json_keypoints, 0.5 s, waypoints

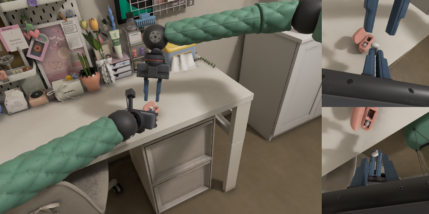R 747 165 121, -33 33 -89, -48 -86 -14, 30. L 721 186 75, 61 -61 -50, -71 -70 0, 5. Camera 110 369 604, 74 -27 -62, -41 -90 -10
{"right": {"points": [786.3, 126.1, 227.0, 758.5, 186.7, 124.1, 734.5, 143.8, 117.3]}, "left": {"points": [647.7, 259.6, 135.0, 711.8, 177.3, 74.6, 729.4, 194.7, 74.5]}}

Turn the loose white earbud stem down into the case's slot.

{"right": {"points": [784.2, 126.3, 223.9, 756.1, 187.7, 121.6, 731.9, 145.0, 114.6]}, "left": {"points": [646.6, 257.8, 133.3, 712.7, 176.8, 73.5, 727.1, 191.2, 73.5]}}
